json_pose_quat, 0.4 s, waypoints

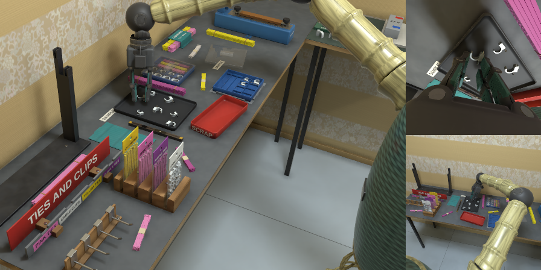R 883 -197 34, -11 23 -97, -92 -40 1, 26. Base. Camera 343 949 841, 22 -77 -60, -94 -33 8
{"arm": {"position": [0.883, -0.197, 0.034], "rotation": [0.067, -0.829, 0.544, 0.112], "gripper": 0.026}, "base": [0.000, 0.000, 0.000]}

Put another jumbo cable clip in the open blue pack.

{"arm": {"position": [0.863, -0.213, 0.075], "rotation": [0.056, -0.776, 0.622, 0.091], "gripper": 0.020}}
